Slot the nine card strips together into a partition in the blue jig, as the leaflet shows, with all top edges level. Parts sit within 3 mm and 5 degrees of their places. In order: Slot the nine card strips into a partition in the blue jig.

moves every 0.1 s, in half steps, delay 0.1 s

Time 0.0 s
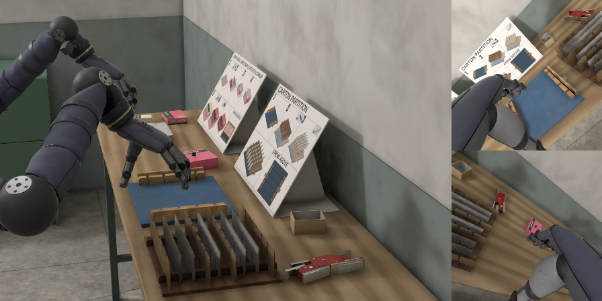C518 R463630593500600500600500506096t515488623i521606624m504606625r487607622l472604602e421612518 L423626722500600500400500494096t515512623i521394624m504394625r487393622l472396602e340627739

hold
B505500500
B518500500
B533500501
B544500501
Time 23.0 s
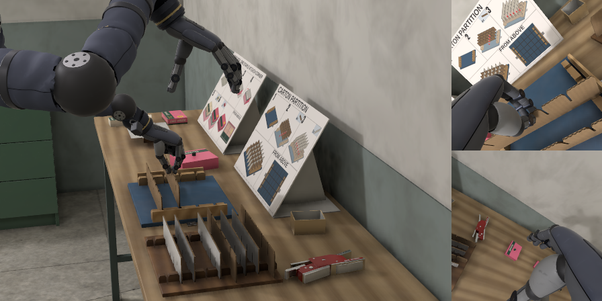C518 R488583595500600500600500507096t515488623i521606624m504606625r487607622l472604602e446565519 L461674734508599510404511476000t515460625i523448626m506447625r490458556l478458551e355611727

L503518495
L502514492
L501516494496500500500
L500518500490500497500
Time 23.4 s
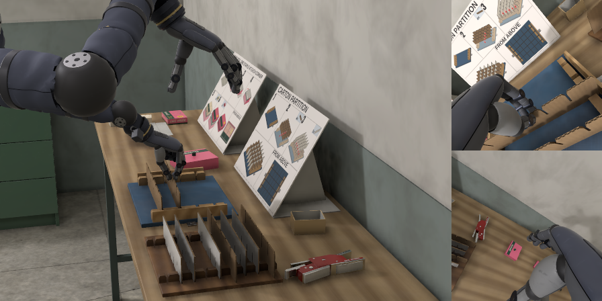C518 R488583595500600500600500507096t515488623i521606624m504606625r487607622l472604602e446565519 L461678733508599510404511476000t514460624i523447626m506447625r490458556l478458551e355614725

L499520506490500497500
L498518508492500498500
L500510504
hold
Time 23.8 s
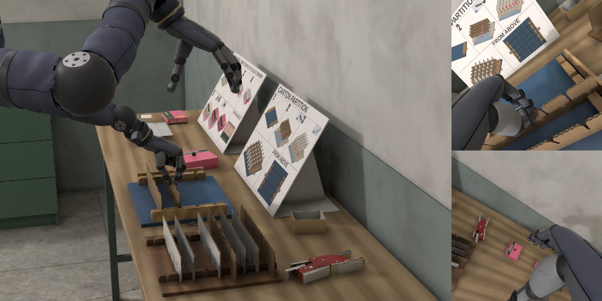C518 R488583595500600500600500507096t515488623i521606624m504606625r487607622l472604602e446565519 L461682735511599504404511475000t515460624i523448626m506447625r490458556l478458551e356613725

hold
hold
L497502501499500502500t502486495i499507497m500506497
L498500499t501495498i500503499m500502499
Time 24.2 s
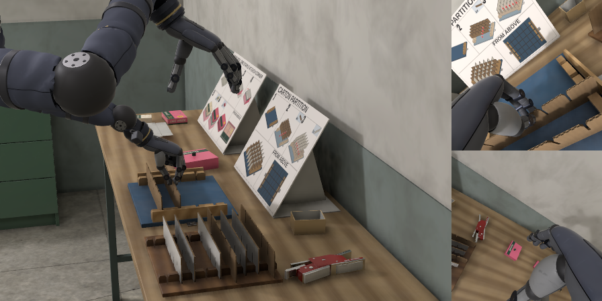C518 R488583595500600500600500506096t515488623i521606624m504606625r487607622l472604602e446565519 L461682735510599504404511475000t515460624i523447626m506447625r490458556l478458551e356613725

Lt500501500i500499500m500499500
L500496500t500502500i500498500m500498500
L500486500t500503500i500497500m500497500
L500474500t500504500i500496500m500496500
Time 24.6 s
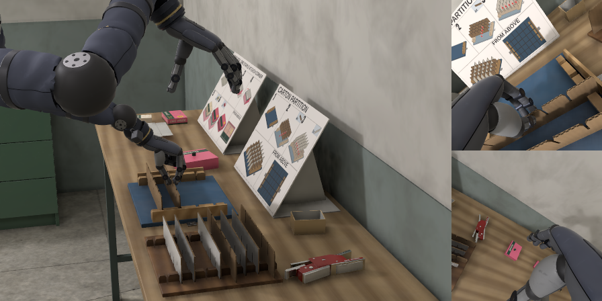C518 R488583595500600500600500506096t515488623i521606624m504606625r487607622l472604602e446565519 L461681734510599503404510475002t514462625i524446626m506445625r490458556l478458551e356613726

L502458492t500504500i499494500m500495500r500500503l500502503
L507450481r500501504l500501503
L518464457501500498500i500497500r500502507l501502506
L528482431t501501500r500501504l501501503
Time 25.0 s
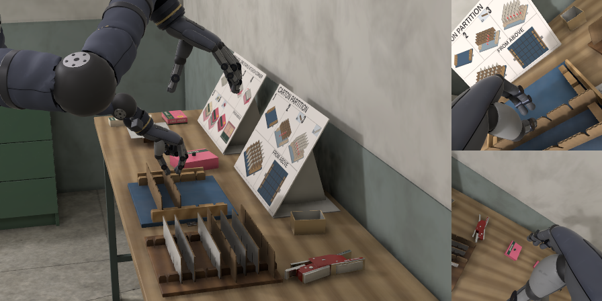C518 R488583595500600500600500506096t515488623i521606624m504606625r487607622l472604602e446564519 L463672730510599504404511475012t514466625i523440626m506440625r490459560l478460554e356611727

L537494413499500497500t501500500r500500503
L540498403r500500502l500500502
L539500400501502498500r500501503
L539498400501502498500r500500502
